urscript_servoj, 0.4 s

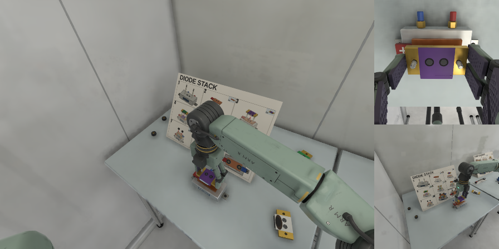R joints 21 110 -74 115 -65 96 83, 529 270 81, 0 0 -100, 28 -96 0, 75. Torso joints 590. Base. Camera 332 11 612, 36 64 -67, 81 -57 -11
servoj([0.3610, 1.9114, -1.2858, 2.0137, -1.1378, 1.6698, 1.4401])
rq_move(95)
set_torso([0.590])
set_base([0.000, 0.000, 0.0000])

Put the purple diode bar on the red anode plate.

servoj([0.3615, 1.8999, -1.3053, 2.0278, -1.1557, 1.6534, 1.4443])
rq_move(110)
